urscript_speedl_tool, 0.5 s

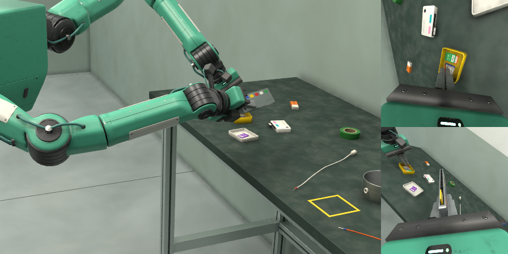R 175 545 1627, 67 28 69, 66 -64 -39, 13. L 181 663 1976, 57 81 11, -79 58 -17, 1. Camera 1553, 1 35 94, 100 -3 0

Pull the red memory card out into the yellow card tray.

speedl(in_tool([0.000, 0.000, 0.000, 0.00, 0.00, 0.00]), a=5) # right
rq_move(254) # right
speedl(in_tool([-0.001, 0.001, 0.002, 0.00, 0.00, 0.00]), a=5) # left
rq_move(224) # left
